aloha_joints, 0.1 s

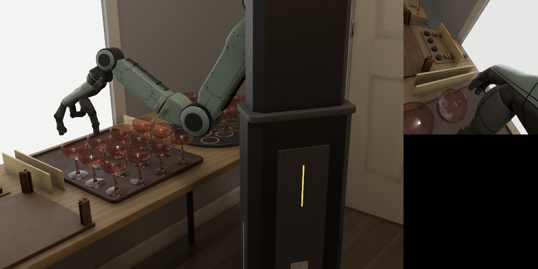R joints -53 25 98 9 -87 -13, 418 529 939, 1 0 -100, 37 93 0, 96, tips 19 -2 149, 31 113 150, 8 114 150, -13 48 80. Torso joints 651. Camera -1223 453 1509, 92 -19 -35, -21 -98 -3
[-0.922, 0.437, 1.716, 0.159, -1.526, -0.232, 0.83, 0.019, -0.002, 0.149, 0.031, 0.113, 0.150, 0.008, 0.114, 0.150, -0.013, 0.048, 0.080, 0.651]

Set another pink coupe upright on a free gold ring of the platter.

[-0.942, 0.443, 1.673, 0.204, -1.494, -0.292, 0.83, 0.019, -0.002, 0.149, 0.031, 0.113, 0.150, 0.008, 0.114, 0.150, -0.013, 0.048, 0.079, 0.651]
